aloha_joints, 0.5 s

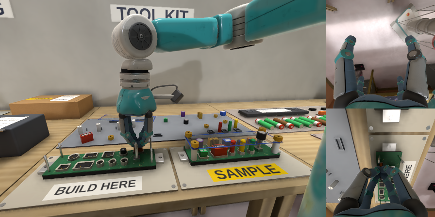R joints 75 64 -76 124 84 -81 -21, 377 -226 894, 3 0 -100, -11 99 0, 0, tips 0 -6 124, 7 0 123, 0 6 123, -6 0 124. L joints 88 103 -53 119 -59 108 -46, 309 399 1148, 0 0 -100, 0 -100 0, 126, tips 0 73 123, 73 0 123, 0 -73 123, -73 0 123. Torso joints 421. Base. Head -46 17. Camera 140 -66 1059, 67 -69 -29, -72 -70 0
[1.534, 1.793, -0.924, 2.075, -1.023, 1.877, -0.806, 1.00, 0.000, 0.073, 0.123, 0.073, 0.000, 0.123, 0.000, -0.073, 0.123, -0.073, 0.000, 0.123, 1.301, 1.124, -1.320, 2.165, 1.470, -1.407, -0.362, 0.00, 0.000, -0.006, 0.124, 0.007, 0.000, 0.123, 0.000, 0.006, 0.123, -0.006, 0.000, 0.124, 0.421, 0.000, 0.000, 0.000, -0.799, 0.297]

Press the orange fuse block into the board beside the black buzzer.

[1.536, 1.790, -0.923, 2.072, -1.022, 1.881, -0.806, 1.00, 0.000, 0.073, 0.123, 0.073, 0.000, 0.123, 0.000, -0.073, 0.123, -0.073, 0.000, 0.123, 1.299, 1.118, -1.326, 2.168, 1.464, -1.410, -0.354, 0.00, 0.000, 0.012, 0.112, -0.017, 0.000, 0.107, 0.000, -0.018, 0.106, 0.018, 0.000, 0.106, 0.420, 0.000, 0.000, 0.000, -0.798, 0.297]
